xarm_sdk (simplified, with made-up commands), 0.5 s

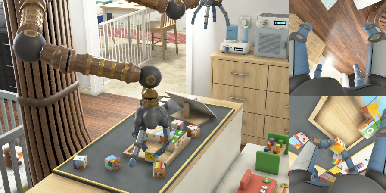R 672 -459 70, 0 0 -100, 99 -11 0, 37, tips 0 -28 179, 146 0 158, 0 28 179, -144 0 160. L 574 755 289, 0 0 -100, 0 -100 0, 195, tips 0 110 179, 110 0 179, 0 -110 179, -110 0 179. Base. Camera 1180 -1656 801, -38 85 -37, 92 39 -4
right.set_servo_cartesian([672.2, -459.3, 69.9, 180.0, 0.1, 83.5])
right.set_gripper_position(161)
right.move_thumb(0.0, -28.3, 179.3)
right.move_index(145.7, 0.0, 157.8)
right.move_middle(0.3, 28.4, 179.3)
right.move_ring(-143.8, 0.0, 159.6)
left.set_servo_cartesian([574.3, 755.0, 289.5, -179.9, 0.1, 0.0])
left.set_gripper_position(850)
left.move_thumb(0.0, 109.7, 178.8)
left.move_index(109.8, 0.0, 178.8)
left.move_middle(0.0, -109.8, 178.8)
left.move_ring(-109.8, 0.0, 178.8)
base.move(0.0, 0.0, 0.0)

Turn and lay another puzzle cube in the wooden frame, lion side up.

right.set_servo_cartesian([672.2, -457.0, 97.3, 179.5, -0.1, 85.8])
right.set_gripper_position(92)
right.move_thumb(0.0, -23.9, 177.1)
right.move_index(134.1, 0.0, 166.8)
right.move_middle(0.3, 21.4, 176.8)
right.move_ring(-136.4, 0.0, 165.5)
left.set_servo_cartesian([574.5, 754.7, 289.6, -180.0, 0.2, 0.0])
base.move(0.0, 0.1, 0.0)
